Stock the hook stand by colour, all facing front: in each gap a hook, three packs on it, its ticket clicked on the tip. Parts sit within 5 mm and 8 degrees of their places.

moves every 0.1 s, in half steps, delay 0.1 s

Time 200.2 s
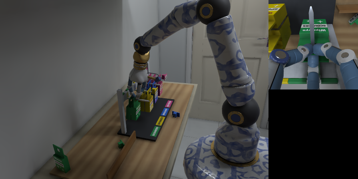C525 R496614480484598509420492441001t500493646i507503646m491505647e559517424

R500500502499500496500
R502500502498500492500t501509496i491498496m515491491
R502500502498500492500
R502500500498498492500t501506497i493498497m511493493
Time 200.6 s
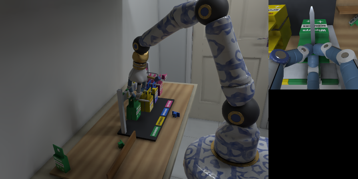C525 R496614480486599508420494441001t500493646i507503646m491505647e558517424

Rt500502499i497499499m504497498
R500500500t500499500i500500499m499500500
Rt500498500i501500500m499500500
Rt500498499i502501499m499500499
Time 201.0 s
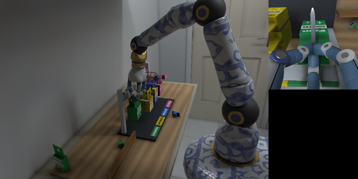C525 R496614480490599508420496440002t500492647i507504647m490506648e556518425

Rt500497499m499500499
Rt500494500i505503500m496502499
Rm497502499
Rm498501500
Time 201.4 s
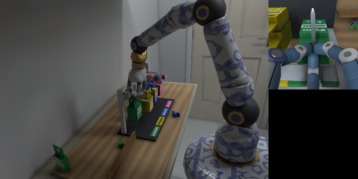C525 R496614480490599508420496440008t500488646i510505646m488507647e556518425

hold
Rm501499500
Ri500501500
hold
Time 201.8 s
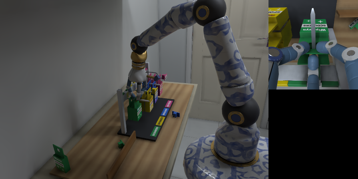C525 R496614480490599508420496440014t500485647i513507646m486508647e556518425

hold
R500480500
R500460498500502500500t500497500i503501500m498502500
R498442490500506500500t500496500i504502500m496502500
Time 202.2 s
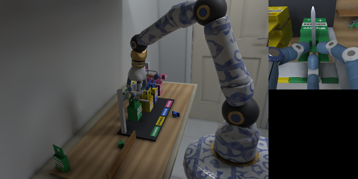C525 R496611480490599508420496440014t500485647i513507646m487507647e557518424

R491434479498512502500
R482442455495524503500m498501500
R468456431493538504500
R449474417493550506500
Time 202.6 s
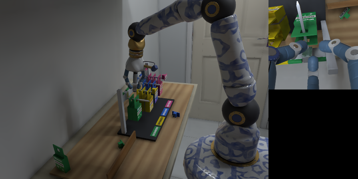C525 R493599473489599507412494452022t500481647i517509646m484509647e561516420

R432488413491558506500
R418504418489560506500
R408516426489560506500
R403524433489560506500
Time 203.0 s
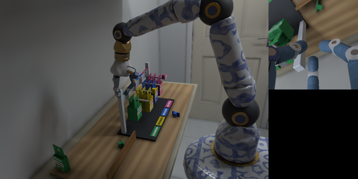C525 R477597455487599506401488493022t500481647i517509646m484509647e558516416

R400530438489558506500
R399534442489556506500
R399534442489556506500
R400534444489556506500
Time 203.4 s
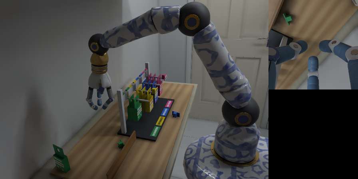C525 R456604441486599504408486536022t500481647i517509646m484509647e542522416

R400536446489556505500
R398538447489556505500
R398536447489554506500
R407532451491550506500
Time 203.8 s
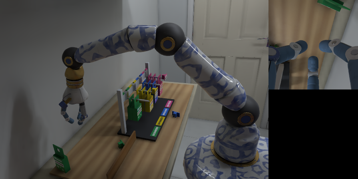C525 R434611429486599502431488572022t500481647i517509646m484509647e524535412

R419530458491544506500
R438524471493532504500
R459514482497522503500
R480506494498512502500
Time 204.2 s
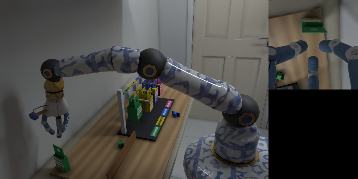C525 R418617421484599501455492589022t500481647i517509646m484509647e509552409

hold
R500500500
hold
R500502500
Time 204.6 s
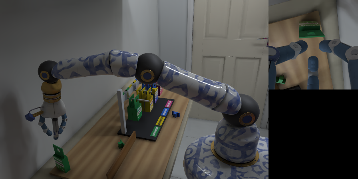C525 R416617420483599502458491590022t500481647i517509646m484509647e507555408

R498518500
R494536499
R491552498500498498500
R491560498t500503500i498499500m503498500
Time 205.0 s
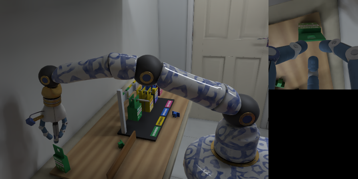C525 R416623420484599502458492590022t500481647i517509646m484509647e507557408

R492554500t500505500i496498500m505497500
R494540501t500505500
R498520500t500505500i496498500m505497500
Rt500505500i496498500m505497500
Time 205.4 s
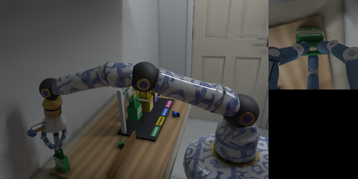C525 R414633420484599501457492590013t500486647i514508646m488507647e504562409

Rt500505500i496498500m505497500
Rt500505500i496498500m506497499
Rt500500499i495497500m501499499
R500498500t500499499
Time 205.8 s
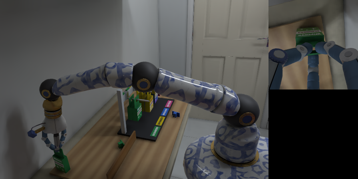C525 R414633420484599501457492590006t500490647i511506647m491506648e504562408

R502484500i494497499
R504466501t500503499i497499498m505498497
R508446500t500506498i493497496m510495496
R510438500t500509496i490495493m514493493
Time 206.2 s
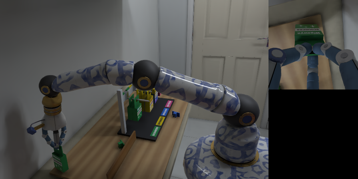C525 R415628420484599501457492590004t500490646i507503647m490505647e505561408

R510446498t500509496i489495493m514492492
R506460499
R502480502500500502500
hold
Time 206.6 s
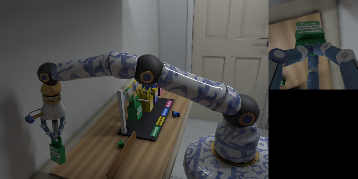C525 R416618420484599501457492590001t500492646i507502646m491505647e507556408

hold
hold
R518498506502492498500
R543496517502482498500
